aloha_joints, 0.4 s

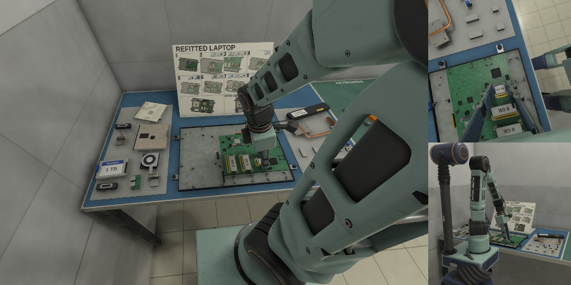R joints -36 -2 -36 142 -25 43 109, 304 -75 887, 0 -27 -96, -100 1 0, 33. Torso joints 269. Base. Head -6 52. Camera -5 127 1398, 61 -6 -79, -10 -99 0
[-0.625, -0.030, -0.620, 2.474, -0.430, 0.745, 1.910, 0.24, 0.269, 0.000, 0.000, 0.000, -0.104, 0.908]

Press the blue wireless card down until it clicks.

[-0.591, -0.069, -0.677, 2.455, -0.304, 0.751, 1.717, 0.24, 0.269, 0.000, 0.000, 0.000, -0.103, 0.907]
